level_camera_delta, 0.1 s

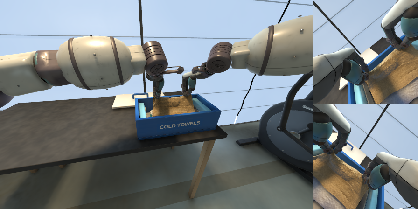R 176 237 564, -2 99 15, -32 -15 94, 0, tips 20 56 149, 29 67 153, 6 69 153. L 4 237 537, -3 99 15, 1 15 -99, 0, tips 23 -53 151, 31 -72 154, 6 -71 153. Base. Head -11 29. Camera 406, 0 48 88, 100 0 0

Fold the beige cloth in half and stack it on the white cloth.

R502484490495500499500t505520491i500483492m501494497 L502483490496500499500t502475488i498520492m500506497 B500500500 E500500
